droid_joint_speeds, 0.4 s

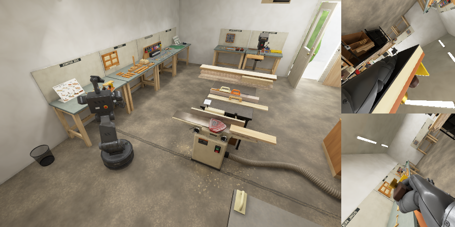R joints 34 4 -64 108 118 83 -23, 496 32 1161, 88 45 16, 44 -89 7, 0, tips 17 48 116, 21 53 124, 5 35 119, -12 42 119, -28 55 109. L joints 58 18 -86 60 -138 -49 25, 581 -48 1099, 19 -42 88, -36 81 47, 28, tips 51 -105 74, 27 -143 97, 4 -153 102, -18 -145 98, -40 -122 85. Torso joints 375. Base. Camera -1912 -485 2289, 78 -19 -59, -24 -97 -1

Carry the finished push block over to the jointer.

[0.00, 0.00, 0.00, 0.00, 0.00, 0.00, 0.00, 1.00, 0.000, 0.000, 0.000, 0.000, 0.000, 0.000, 0.000, 0.000, 0.000, 0.000, 0.000, 0.000, 0.000, 0.000, 0.000, 0.00, 0.00, 0.00, -0.01, 0.00, 0.00, 0.00, 0.70, 0.000, 0.000, 0.000, 0.000, 0.000, 0.000, 0.000, 0.000, 0.000, 0.000, 0.000, 0.000, 0.000, 0.000, 0.000, 0.000, -0.011, -0.044, -0.039]
